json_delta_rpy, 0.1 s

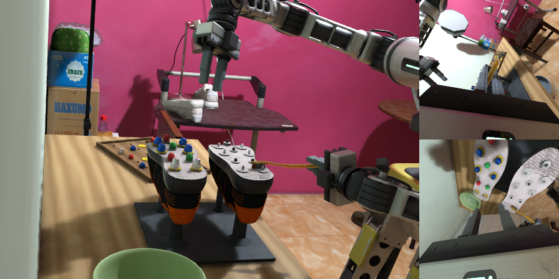R 604 -31 1136, 18 43 -88, -79 -47 -39, 40. L 375 77 989, 17 -98 -7, -17 4 -98, 8. Base. Camera 920 1096 1350, -27 -92 -28, -96 24 12

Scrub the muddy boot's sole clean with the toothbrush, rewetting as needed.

{"left": {"position": {"x": 10.1, "y": -1.7, "z": -0.6}, "grip": 0.00}}
